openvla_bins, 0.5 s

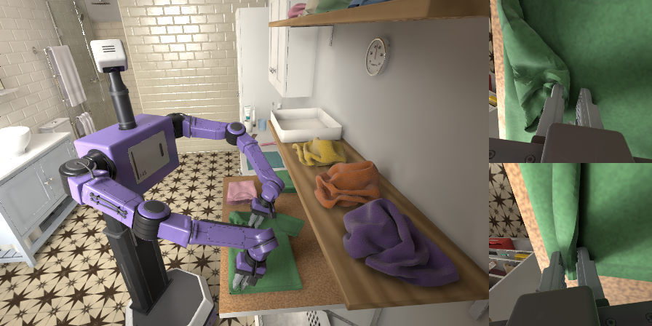R -18 412 853, -37 83 42, 93 30 23, 18. L 40 271 1107, -37 83 42, 93 30 23, 18. Base. Camera 1647, -3 -88 -47

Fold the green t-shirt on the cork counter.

144 128 128 130 142 101 48 149 126 130 129 140 105 50 128 128 128
